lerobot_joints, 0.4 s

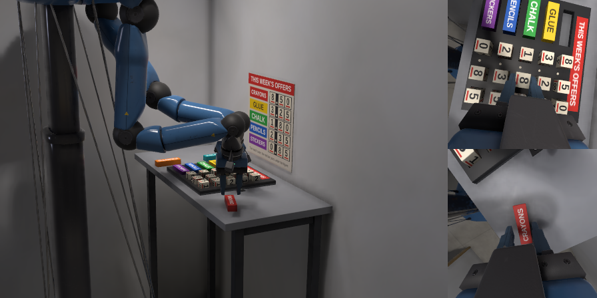R joints 29 -13 115 13 -104 -96, 337 -303 57, 7 20 -98, 94 -34 0, 39. L joints -50 31 53 -21 -109 138, 419 -79 58, 0 52 -85, 100 -1 0, 29. Torso joints 791. Base. Camera -472 -1948 663, 42 87 -25, 90 -43 1
{"right_j1.pos": 29.0, "right_j2.pos": -12.6, "right_j3.pos": 114.9, "right_j4.pos": 12.8, "right_j5.pos": -104.0, "right_j6.pos": -96.0, "right_grip.pos": 42, "left_j1.pos": -50.5, "left_j2.pos": 31.5, "left_j3.pos": 53.1, "left_j4.pos": -20.6, "left_j5.pos": -108.6, "left_j6.pos": 137.7, "left_grip.pos": 31, "t1.pos": 791.2, "forward.pos": 0.0, "left.pos": 0.0, "turn_left.pos": 0.0}

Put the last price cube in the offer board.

{"right_j1.pos": 29.0, "right_j2.pos": -12.6, "right_j3.pos": 115.0, "right_j4.pos": 12.8, "right_j5.pos": -104.0, "right_j6.pos": -96.1, "right_grip.pos": 42, "left_j1.pos": -50.2, "left_j2.pos": 31.3, "left_j3.pos": 53.1, "left_j4.pos": -20.2, "left_j5.pos": -108.0, "left_j6.pos": 137.8, "left_grip.pos": 26, "t1.pos": 791.2, "forward.pos": 0.0, "left.pos": 0.0, "turn_left.pos": 0.0}
